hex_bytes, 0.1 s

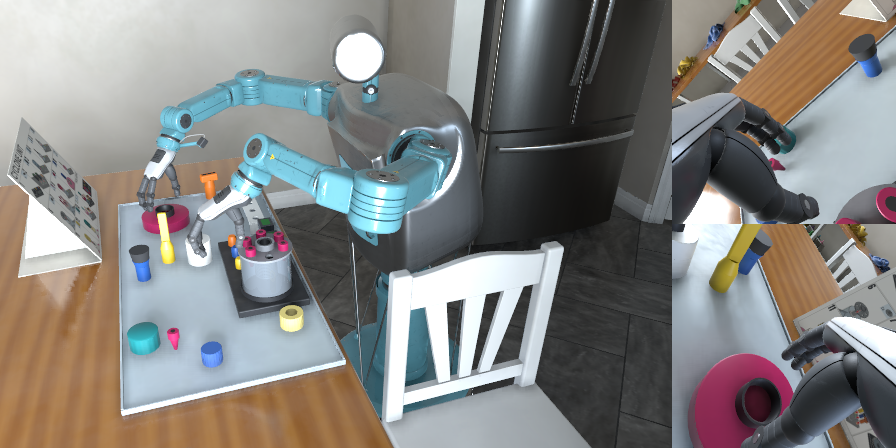R -473 724 1437, 0 100 0, -52 0 -85, 90, tips 15 -6 124, 21 100 125, 4 99 126. L -240 633 1044, 0 100 -1, 94 1 34, 61, tips 15 -9 125, 22 -84 126, 4 -85 125. Base. Camera 804, 0 49 87, 100 0 0

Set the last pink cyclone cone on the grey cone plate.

80080080080080080011780080080080080080080080080078A7448857F38027275F3800800800800800800800800800800800800
